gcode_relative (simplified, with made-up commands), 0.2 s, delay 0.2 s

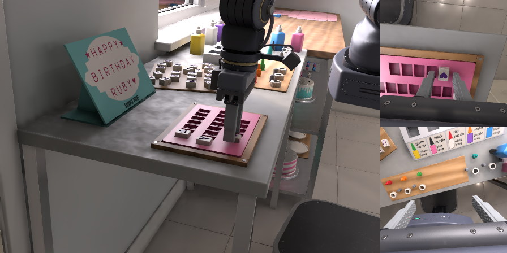R 365 -95 270, 0 0 -100, 0 -100 0, 110. L 256 589 30, 0 0 -100, -18 98 0, 35. Camera 16 1236 322, 42 -82 -39, -88 -48 6

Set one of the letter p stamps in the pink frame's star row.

T2 G91 G1 X17.3 Y-21.7 Z12.4 A0.0 B0.0 C-5.1 S35.0
